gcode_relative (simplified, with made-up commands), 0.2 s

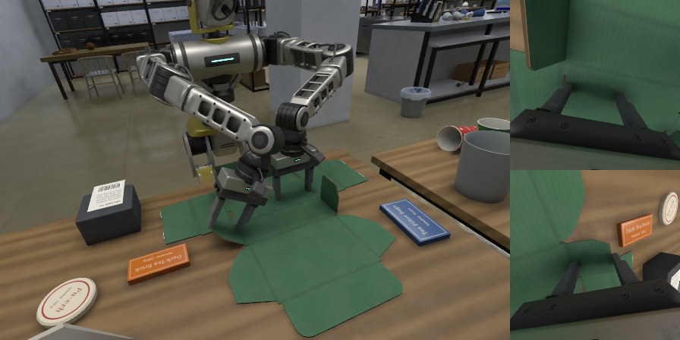R 582 -151 40, 1 -52 -85, 1 -85 52, 61. L 505 54 15, 1 0 -100, 1 -100 0, 80. Base. Camera 1047 -221 448, -82 26 -51, 35 94 -8

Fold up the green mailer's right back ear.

T1 G91 G1 X0.4 Y-4.0 Z0.0 A2.3 B0.0 C0.1 S59.5
